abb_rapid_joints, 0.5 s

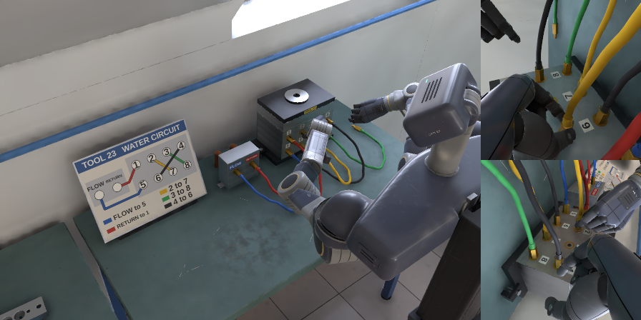R joints 34 48 14 57 47 -94 -148, 617 -433 148, 81 -6 -58, 0 99 -11, 18, tips 15 23 124, 15 71 126, 6 43 74, -10 40 66, -21 39 60. L joints -26 66 -54 30 35 -32 -53, 662 -233 120, 77 7 -63, 0 99 12, 3, tips 18 -34 124, 16 -59 125, 7 -45 62, -10 -43 55, -22 -42 51. Torso joints 656. Base. Camera -327 757 1220, 61 -43 -67, -57 -82 0
T_ROB_R: MoveAbsJ [33.6,48.2,13.6,56.9,47.4,-93.7,-148.2], vmax, fine, tool0;
T_ROB_R: g_MoveTo 18.4;
T_ROB_R: Set_thumb [14.8,23.3,124.0];
T_ROB_R: Set_index [15.2,70.5,125.5];
T_ROB_R: Set_middle [6.3,42.9,74.2];
T_ROB_R: Set_ring [-9.8,39.9,65.8];
T_ROB_R: Set_little [-21.1,38.7,59.7];
T_ROB_L: MoveAbsJ [-25.9,66.5,-54.2,30.3,34.7,-31.7,-52.7], vmax, fine, tool0;
T_ROB_L: g_MoveTo 2.7;
T_ROB_L: Set_thumb [18.0,-34.1,123.7];
T_ROB_L: Set_index [16.2,-58.6,125.1];
T_ROB_L: Set_middle [6.6,-45.0,62.1];
T_ROB_L: Set_ring [-10.4,-43.3,55.4];
T_ROB_L: Set_little [-21.8,-42.2,50.7];
Set_torso [656.2];
Set_base [0.0,0.0,0.0];

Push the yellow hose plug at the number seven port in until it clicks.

T_ROB_R: g_MoveTo 18.5;
T_ROB_R: Set_thumb [15.0,23.8,124.0];
T_ROB_R: Set_index [15.7,70.0,125.2];
T_ROB_R: Set_middle [6.3,43.2,73.9];
T_ROB_R: Set_little [-21.3,39.1,59.4];
T_ROB_L: MoveAbsJ [-25.6,66.1,-54.5,31.3,32.8,-32.1,-50.8], vmax, fine, tool0;
T_ROB_L: Set_thumb [18.2,-32.9,123.9];
T_ROB_L: Set_index [16.2,-60.2,125.2];
T_ROB_L: Set_middle [6.6,-45.0,62.2];
T_ROB_L: Set_ring [-10.5,-43.4,55.1];
T_ROB_L: Set_little [-21.3,-42.2,51.0];
Set_base [0.1,0.1,0.0];
